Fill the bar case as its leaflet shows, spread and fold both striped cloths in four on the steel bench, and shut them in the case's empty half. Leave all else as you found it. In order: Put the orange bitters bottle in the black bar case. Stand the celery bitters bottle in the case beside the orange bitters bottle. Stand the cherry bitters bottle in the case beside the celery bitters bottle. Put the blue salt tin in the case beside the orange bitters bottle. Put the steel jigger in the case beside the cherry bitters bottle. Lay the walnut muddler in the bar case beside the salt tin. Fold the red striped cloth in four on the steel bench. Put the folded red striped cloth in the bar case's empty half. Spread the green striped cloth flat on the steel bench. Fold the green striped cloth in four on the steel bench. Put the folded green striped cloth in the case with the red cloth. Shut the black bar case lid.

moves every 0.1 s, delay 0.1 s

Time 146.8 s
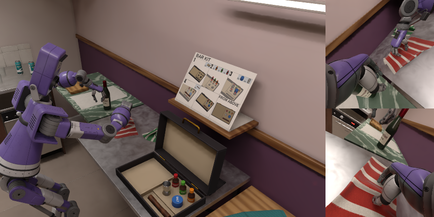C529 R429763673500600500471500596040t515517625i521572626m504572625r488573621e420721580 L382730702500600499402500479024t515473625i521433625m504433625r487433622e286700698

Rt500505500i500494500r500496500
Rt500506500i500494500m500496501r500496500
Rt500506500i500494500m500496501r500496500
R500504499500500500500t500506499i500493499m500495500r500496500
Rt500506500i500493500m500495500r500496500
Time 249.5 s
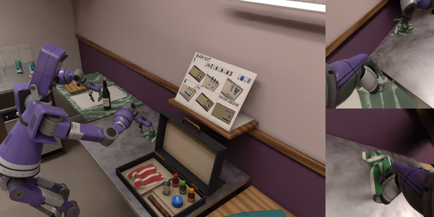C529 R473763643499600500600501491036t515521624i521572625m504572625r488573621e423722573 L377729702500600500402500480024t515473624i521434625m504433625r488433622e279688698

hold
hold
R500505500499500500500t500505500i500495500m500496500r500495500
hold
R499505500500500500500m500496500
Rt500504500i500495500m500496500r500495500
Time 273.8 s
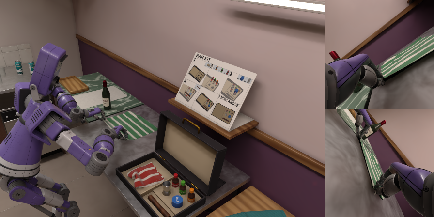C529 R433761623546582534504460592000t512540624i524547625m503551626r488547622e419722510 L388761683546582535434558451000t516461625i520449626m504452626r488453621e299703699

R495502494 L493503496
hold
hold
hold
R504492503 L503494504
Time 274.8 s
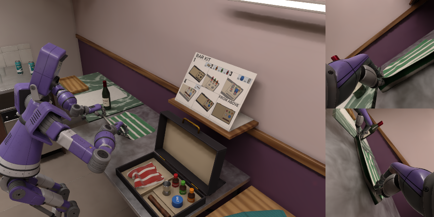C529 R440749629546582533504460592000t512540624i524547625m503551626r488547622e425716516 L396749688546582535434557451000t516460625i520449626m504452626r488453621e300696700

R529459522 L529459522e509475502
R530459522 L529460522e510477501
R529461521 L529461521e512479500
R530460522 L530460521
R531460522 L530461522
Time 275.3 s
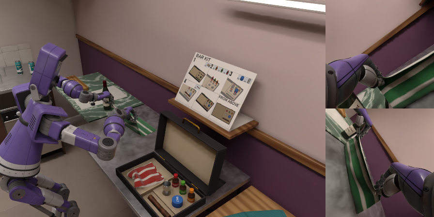C529 R455729640546582533505460592000t512540624i524547625m503551626r488547622e433705527 L411729699546582534434557451000t516460625i520449626m504452626r488453621e306685701

R531461523 L531462523
R532464523 L532464524e518481497
R533465524e504488516 L533465524e521480495
R534466525e505479532 L533466525e523482494
R534467526 L534466525e525485493
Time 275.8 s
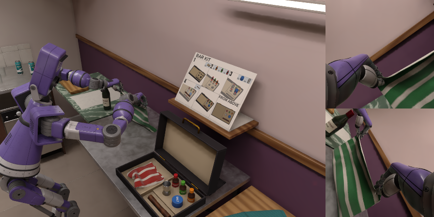C529 R472710653546582534504460592000t512540624i524547625m503551626r488547622e437695543 L428710712546582534434557451000t516460625i520449626m504452626r488453621e316675699

R534467525 L533468526
R534469525 L533470526
R536468525 L535468526e531486486
R535468525 L534468525e535485483
R528474520 L528474521e529488483
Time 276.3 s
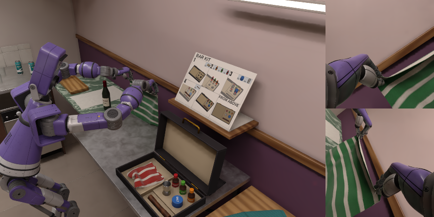C529 R490692666546582534504460592000t512540624i524547625m503551626r488547622e435683566 L446693725546582534434557451000t516460625i520449626m504452626r488453621e332667693

R520481515 L519482515
R510490507 L509490508
hold
hold
R501501500 L501501500
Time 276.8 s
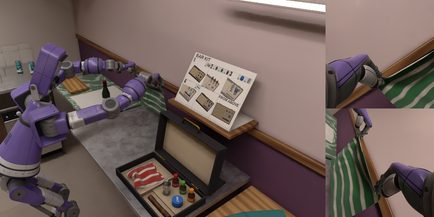C529 R495687670546582534504460592000t512540624i524547625m503551626r488547622e431678576 L451688729546582534434557451000t516460625i520449626m504452626r488453621e338666689

hold
hold
hold
hold
hold
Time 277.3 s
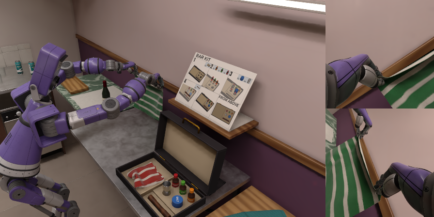C529 R495687670546582534504460592000t512540624i524547625m503551626r488547622e431678576 L451688729546582534434557451000t516460625i520449626m504452626r488453621e338666689

hold
hold
hold
hold
hold
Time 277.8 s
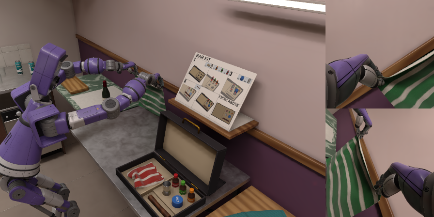C529 R495687670546582534504460592000t512540624i524547625m503551626r488547622e431678576 L451688729546582534434557451000t516460625i520449626m504452626r488453621e338666689

hold
hold
hold
hold
hold
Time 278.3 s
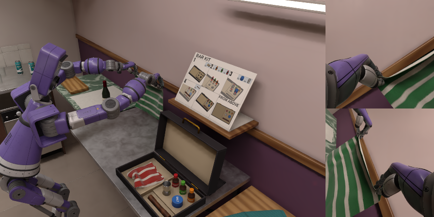C529 R495687670546582534504460592000t512540624i524547625m503551626r488547622e431678576 L451688729546582534434557451000t516460625i520449626m504452626r488453621e338666689

hold
hold
hold
hold
hold
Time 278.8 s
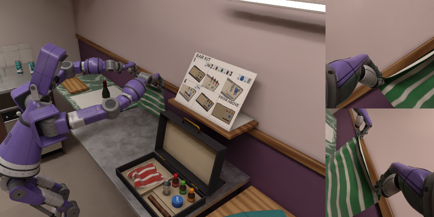C529 R495687670546582534504460592000t512540624i524547625m503551626r488547622e431678576 L451688729546582534434557451000t516460625i520449626m504452626r488453621e338666689

hold
hold
hold
hold
hold
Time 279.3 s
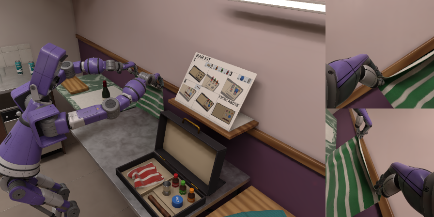C529 R495687670546582534504460592000t512540624i524547625m503551626r488547622e431678576 L451688729546582534434557451000t516460625i520449626m504452626r488453621e338666689

hold
hold
hold
hold
hold
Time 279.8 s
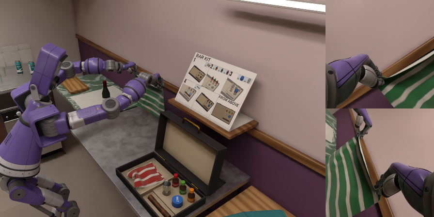C529 R495687670546582534504460592000t512540624i524547625m503551626r488547622e431678576 L451688729546582534434557451000t516460625i520449626m504452626r488453621e338666689

hold
hold
hold
hold
hold
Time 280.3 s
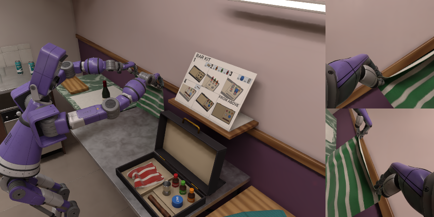C529 R495687670546582534504460592000t512540624i524547625m503551626r488547622e431678576 L451688729546582534434557451000t516460625i520449626m504452626r488453621e338666689

hold
hold
R500501500 L500501500
R501506500 L500506501
R501512500 L500513500
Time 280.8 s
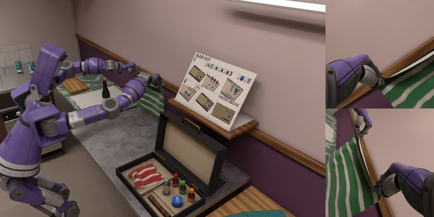C529 R495688670546582534504460592000t512540624i524547625m503551626r488547622e431679576 L451689729546582534434557451000t516460625i520449626m504452626r488453621e338666689

R496520497 L496519496501500500500
R489523492 L489522491
R479519484 L477518483
R468514477 L468514477e465503515
R463512473 L464511474e464500513
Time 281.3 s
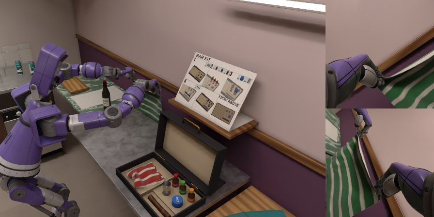C529 R487698664547582533505460592000t512540624i524547625m503551626r488547622e436687561 L443698723546581535435558452000t516460625i520449626m504452626r488453621e329670695

R463513472 L464513474e467503511
R466517474 L467518475e471506509
R470519478e500508468 L471519479
R477518484 L477518484
R484512489 L484513489
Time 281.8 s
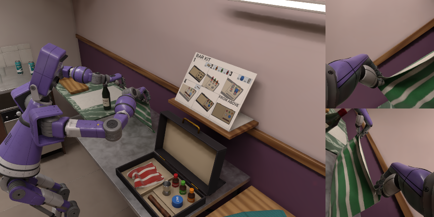C529 R471706652547582534504460591000t512540624i524547625m503551626r488547622e437692542 L427706711546581535435558452000t516460625i520449626m504452626r488453621e315673699

R492509494 L492509494
R498502498
hold
hold
hold
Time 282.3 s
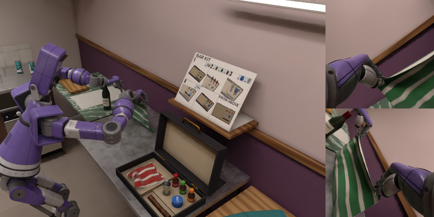C529 R469708651546582534504460592000t512540624i524547625m503551626r488547622e437694540 L425708709546582535434558451000t516460625i520449626m504452626r488453621e314674699

hold
hold
hold
hold
hold
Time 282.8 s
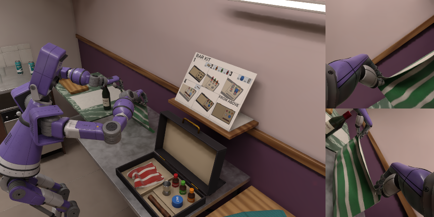C529 R469708651546582534504460592000t512540624i524547625m503551626r488547622e437693540 L425708709546582535434558451000t516460625i520449626m504452626r488453621e314674699

hold
hold
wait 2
R494508495 L494508496
R487517490 L487517491
R479527484 L478527485
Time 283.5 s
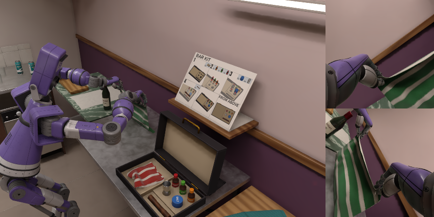C529 R466711649546582533504460592000t512540624i524547625m503551626r488547622e437695537 L422712707546582535434558451000t516460625i520449626m504452626r488453621e312676700

R474533481 L474533481
R471539479 L471540479499501500500e483519503
R472539479 L472539480e484519502
R472540480 L472540480e487519501
R473540480 L473540480e490520500
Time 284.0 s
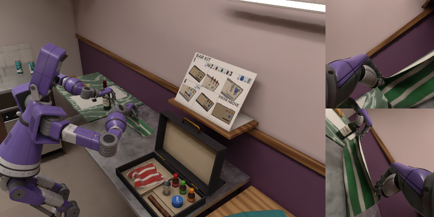C529 R452730638547582534504460591000t512540624i524547625m503551626r488547622e432706525 L408730697547582534434558452000t516460625i520449626m504452626r488453621e304686701

R473542480 L473542480e493521499
R474541481 L474541481e493521499
R474542481 L474542481e494523498
R474541481 L474541481e496523497
R474537481 L474537480e497521497
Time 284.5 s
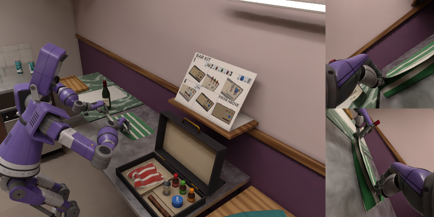C529 R438752628547582534504460591000t512540624i524547625m503551626r488547622e425716515 L394752687546582534434558452000t516460625i520449626m504452626r488453621e300697700

R475532481 L475532481e497518497
R479522485 L479522485
R486513489 L486513490
R493506494 L493506495
hold
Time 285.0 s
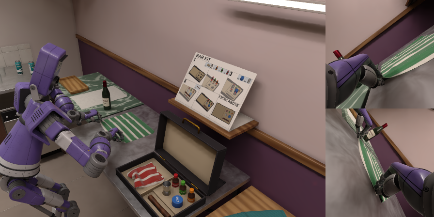C529 R429762621546582534504460591000t512540624i524547625m503551626r488547622e419721509 L385762680547582534434558452000t516460625i520449626m504452626r488453621e298704699

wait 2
Rt505519492i496491496m501494496r500503500 Lt502481492i500512496m500504497r499497501
Rt504502498i497506501m500508499r499512501 Lt500498498i501496500m499490500r499491501
Rt503482501i499523502m500520500r498528501 Lt499520501i500479501m500477501r499473502
Rt503474500i499529500m500525500r499529500 Lt499523500i500473501m500475501r499472501
Rt502474500i499526499m501518499r501520499 Lt500529500i499476499m501483499r501481499
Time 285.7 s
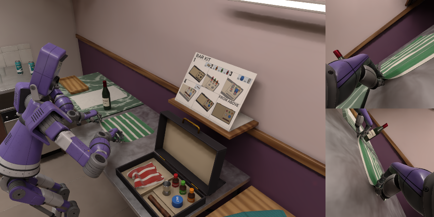C529 R429762621546582534504460592013t514534624i522560626m503564626r486566623e419721509 L385762680547582534434558452010t515464624i521440628m504437627r487435623e298703699

Rt502479500m501511499 Lt500528499i500486498m500488498r501491498
Rt503482501i499505500 Lt500529499i500495499m500493499r501496499
Rt504483500i500501500m500502500 Lt499529500
Rt504483500 Lt499527500
Rt505483501 Lt499526501
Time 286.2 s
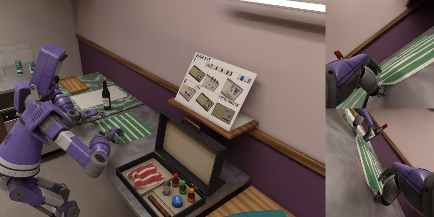C529 R429761621547582534504460591046t513519623i521580625m504579625r487579622e420721509 L386761680547581534435558452043t516479621i521421626m504421625r488421622e298703699

Rt505484501 L498507499t499526501
Rt506484501 Lt500526501
Rt507484501 Lt499526500
Rt507484501 Lt499527500
Rt507483501 Lt499525500
Rt508483501 Lt500523500
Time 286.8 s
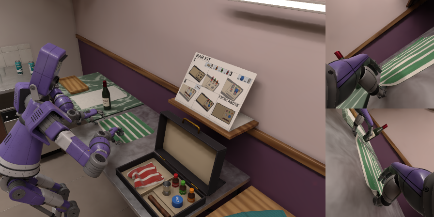C529 R429760621547581534504460592049t513516624i521580625m504579625r487579622e420721509 L386760680547581534435558452045t516481622i521421626m504421625r488420622e298703699

Lt500522500
Lt500520500
Rt509483500 Lt500518500
Rt509482500 Lt501517500
hold
Rt510482500
hold
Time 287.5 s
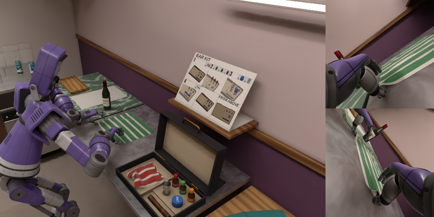C529 R429760621547581534503460592049t514515624i521580625m504579625r487579622e420721509 L385761680547581534435558452043t517479621i521421626m504421625r488420622e298703699

hold
Rt510481499 Lt500517501
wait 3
Rt510482500
hold
hold
Rt511483499
Lt499517501
hold
hold
Rt510483499
Rt510484499
hold
Rt510485500
Rt510486500
Rt510487500
Rt510487500
Rt510488500
hold
Rt511489500
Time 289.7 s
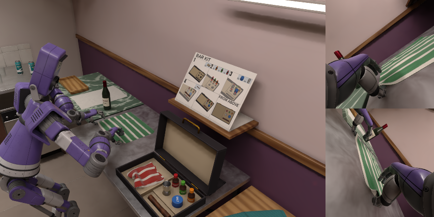C529 R429760621547582533504460592049t515515623i521580625m504579625r487579622e420720509 L385761680547581534434558452043t516479620i521421626m504421625r488420622e298703699

hold
Rt511490500
hold
R499507500 Lt500517501
Rt510491501
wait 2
R499506496t510491501 L497505501
R499504489 L493504503
R498501479 L487501507
R498498469 L482499511t497516501
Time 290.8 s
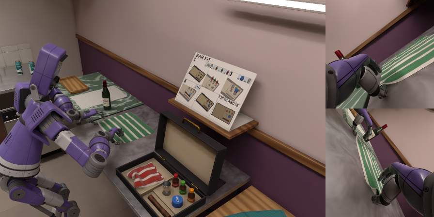C529 R429760617547582533504460592048t520517624i521580625m504579625r487579622e419718505 L383760681547582534434558451047t519483621i521421626m504421625r488420622e294702699

R502490471t504489500 L481495513
R510476481500500501500t501491500 L482489514t495511500
R516472495500503503500t495500500 L489483514500500501500t496506500
R515482506498509507500t492506500 L500478513499500502500t498496502
R513493513497513510500t492507500 L509481510497500504500t500491503e498485501
